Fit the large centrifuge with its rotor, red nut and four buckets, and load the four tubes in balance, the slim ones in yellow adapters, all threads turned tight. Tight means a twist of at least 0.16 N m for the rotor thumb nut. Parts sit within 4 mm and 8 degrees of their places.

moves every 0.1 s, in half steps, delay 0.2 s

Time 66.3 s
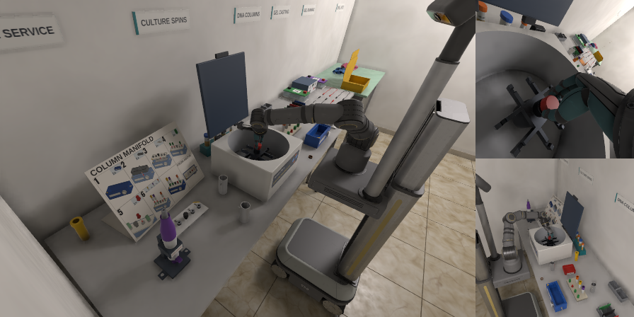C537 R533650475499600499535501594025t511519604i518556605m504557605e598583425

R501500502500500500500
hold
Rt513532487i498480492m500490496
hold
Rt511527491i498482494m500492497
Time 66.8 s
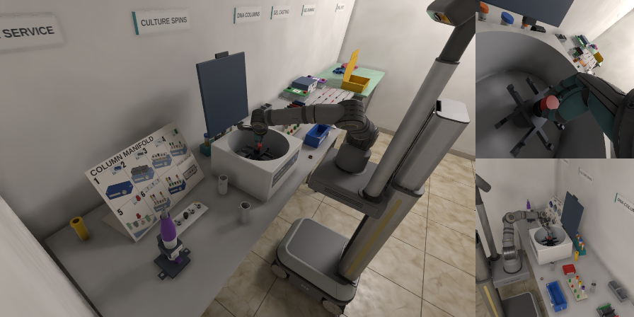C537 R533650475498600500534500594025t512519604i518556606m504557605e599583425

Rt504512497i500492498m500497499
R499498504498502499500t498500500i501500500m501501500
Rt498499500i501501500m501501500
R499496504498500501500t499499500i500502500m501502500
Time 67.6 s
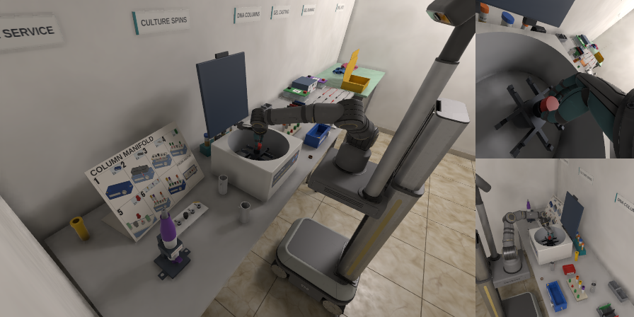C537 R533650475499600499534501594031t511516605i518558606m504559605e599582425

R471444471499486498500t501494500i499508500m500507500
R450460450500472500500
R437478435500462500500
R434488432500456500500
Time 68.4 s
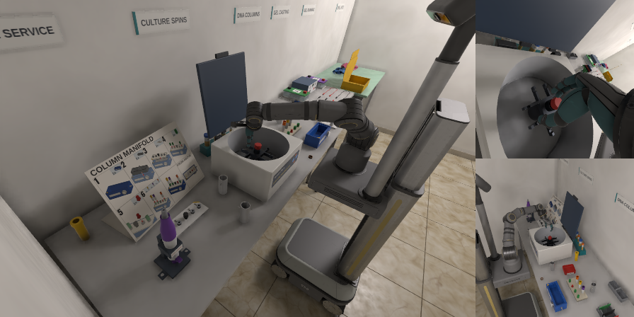C537 R519638462500600499508501600050t513507604i518570606m504570605e598582426

R438496439501454502500
R438500437499454502500
R440512438498456501500
R441524442498456501500
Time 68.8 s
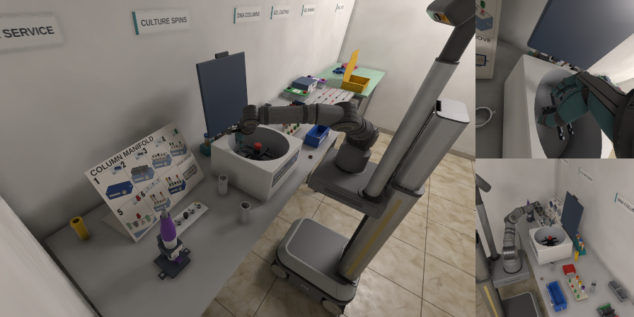C537 R510637452500600499484501599050t513507604i518570606m504570605e595586426

R450544450500456500500
R458560458501454502500
R470576469501456502500
R480586481501460502500
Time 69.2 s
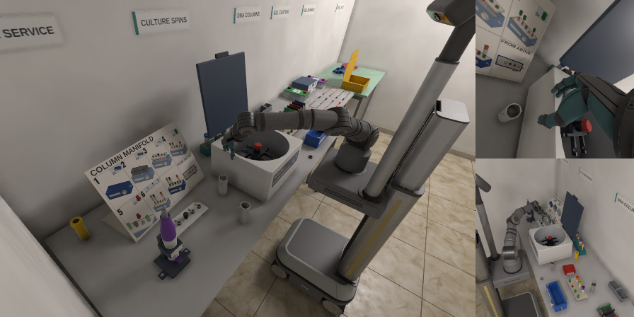C537 R498641440501600499455501589050t513507604i518570606m504570605e591591427

R489582491500472500500
R495568497498484501500
R500542500
hold
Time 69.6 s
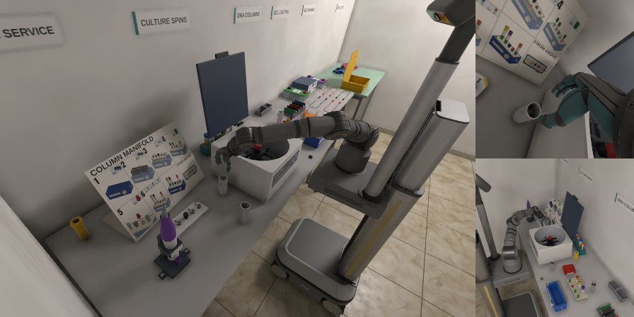C537 R494655435500600500435500576050t513507604i518570606m504570605e590594425

hold
R501500502
hold
Rt500501500
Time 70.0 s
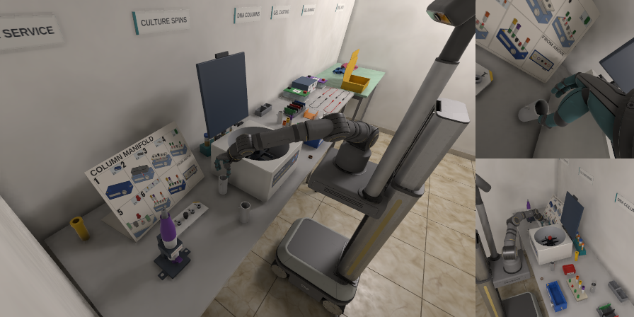C537 R494660435500600499433501574050t513507604i518570606m504570605e590595425

R501514502i500499500
R501534502
R501546502t500501500
R501544502
R501528502
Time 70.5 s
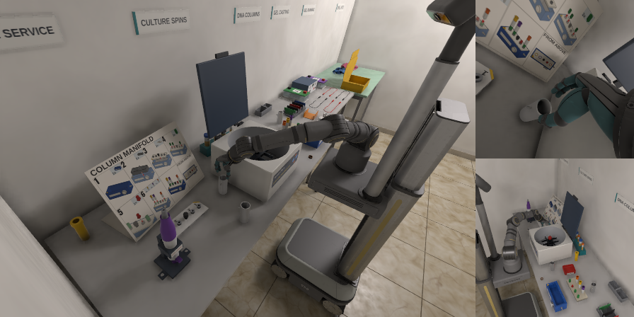C537 R494664435500600499433501574049t513508604i518570606m504570605e589596424

hold
hold
hold
Rt500502500m500498500
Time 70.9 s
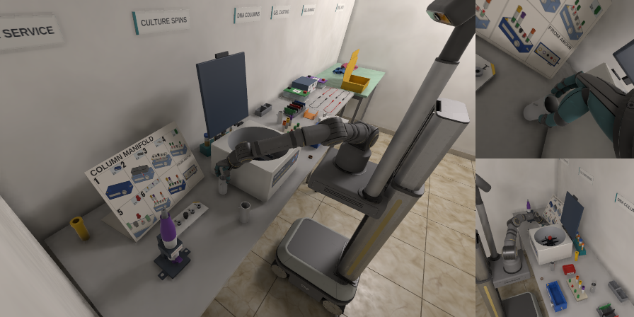C537 R494669435500600499433501574049t513509604i518569606m504570605e589599424

Rt500505500i500496500m500495500
Rt500505500
Rt500505500i500496500m500495500
Rt500504500i500494500m500495500
Rt500504500i500494500m500495500
Rt500504500i500493500m500495500
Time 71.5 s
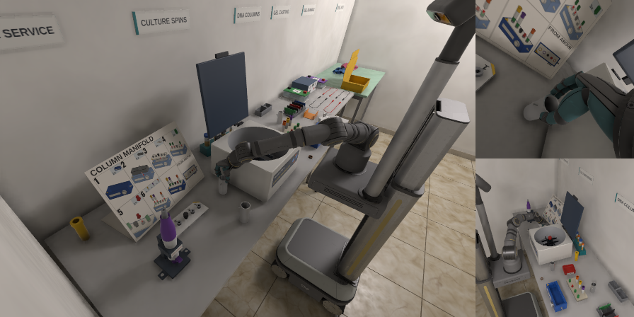C537 R494669435500600499433501574040t513513604i518566606m504566605e589599424

Rt500499500i500493500m500495500
Rt500502500i500497499m500499500
Rt500510499i500494498m500498499
Rt501518497i500492498m500497499
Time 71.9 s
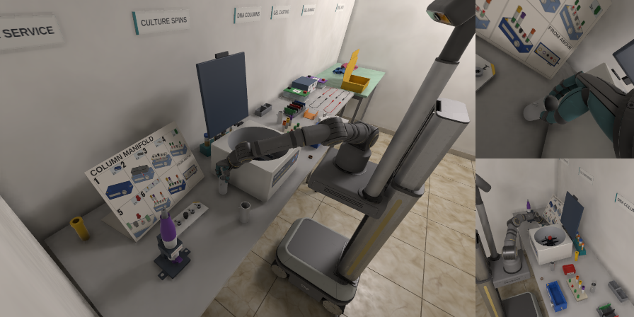C537 R494669435500600499433501574034t513514605i518559606m504560606e589599424

Rt501518496i500490497m500496498
R501498502t502518496i499488497m500494498
R501482502m500493498e505498494
R501460502500498500500i499488497
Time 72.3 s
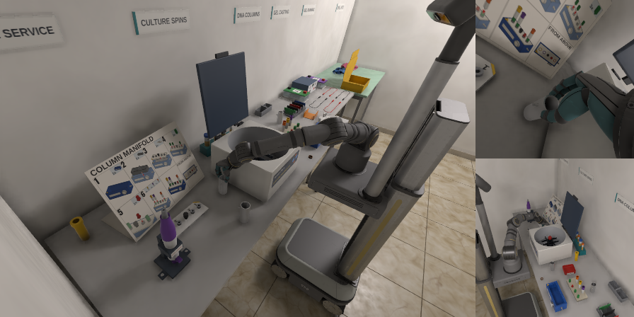C537 R494669435500600499433501574031t513517604i518559605m504561605e589599424

R501426502500494500500
R501400504500486500500
R501388504500476500500
R501390504500464500500
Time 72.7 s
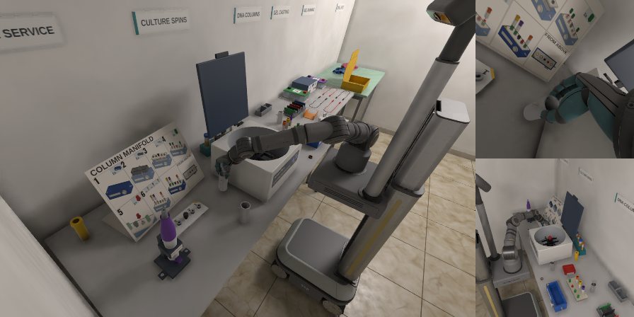C537 R494663435500600499432501573031t513517604i517559605m504560605e590597423

R501398504500458500500
R501402504500454500500
R506404507500454500500
R511406509500454500500
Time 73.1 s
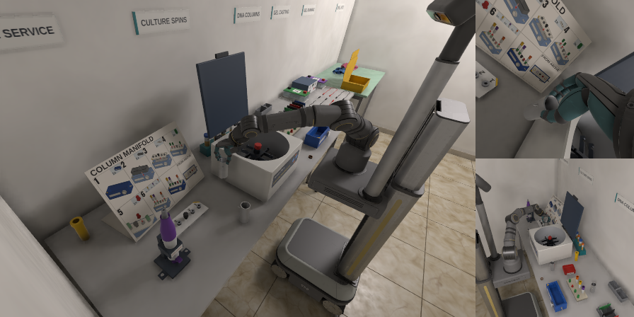C537 R494642435500600499418501557031t513517604i518559605m504560605e594585428

R520410519500454500500
R529416527500454500500
R541430540500454500500
R552442549500454500500
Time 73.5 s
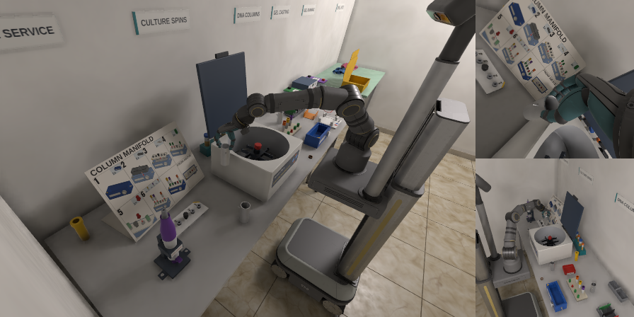C537 R496627437500600500405500532031t513517604i518559605m504560605e599575435

R563462557500454500500
R568476559500454500500
R571492563499454498500
R569502563499454498500
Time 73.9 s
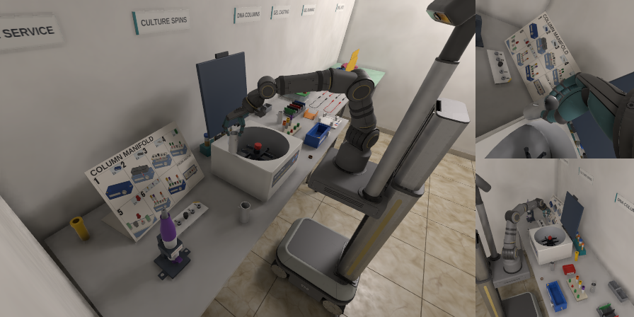C537 R503618444500600500400500508031t513517604i518559605m504560605e608565446

R566516562499454498500
R563532557500454500500
R554558549499456498500
R543578539500460500500
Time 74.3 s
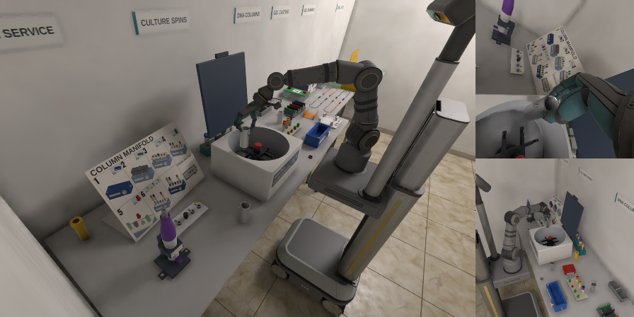C537 R515618455500600500402500480031t513517604i518559605m504560605e617559455

R526582526499472498500
R513570515500484500500
R504544507
hold
